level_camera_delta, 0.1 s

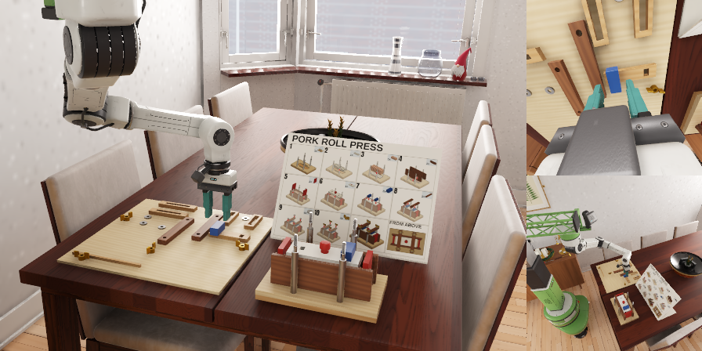R -113 619 1429, 0 100 0, 95 0 -33, 42. Base. Camera 694, 1 33 94, 100 -2 0

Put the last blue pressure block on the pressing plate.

R499525500500500500500
